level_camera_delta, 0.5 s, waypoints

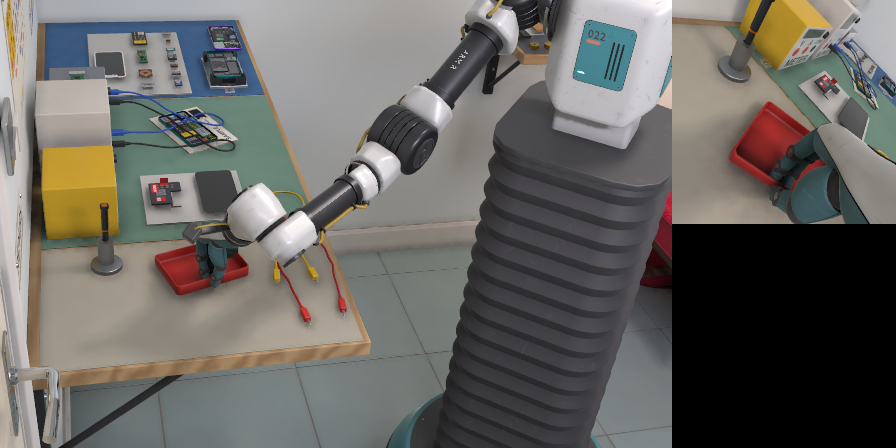R -134 1000 1303, -3 100 -2, -54 0 84, 0, tips 15 37 124, 24 52 125, 6 52 125, -10 42 56, -22 42 51. Base. Camera 1020, 5 56 83, 100 -8 0

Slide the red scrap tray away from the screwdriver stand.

R500500500500500500530t500487500i500517500m500517500r500498505l501497504 B500501500
